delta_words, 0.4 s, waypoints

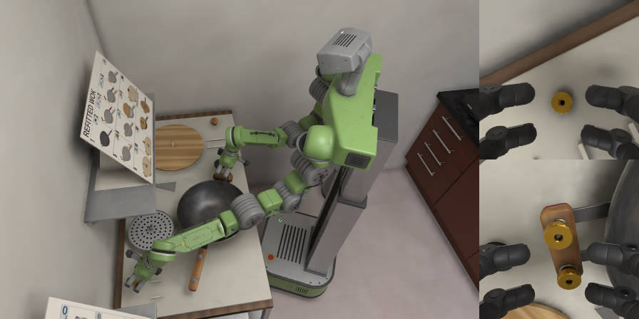R -37 1209 908, -18 98 6, -35 0 -94, 41, tips 19 -29 131, 18 28 131, -18 28 131, -18 -28 131. L -353 1253 442, -53 85 -5, 27 22 94, 36, tips 18 26 130, 18 -26 131, -18 -26 131, -18 26 131. Base. Camera 1327, 2 78 63, 100 -2 0

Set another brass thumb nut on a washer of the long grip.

R right 0 close 1t500500500i500500500m500500500r500500500 L left 32 down 12 near 13 tipaway 13 ccw 24 tipleft 3 open 1t500501500i500500500m500500500r500500501 B500500500
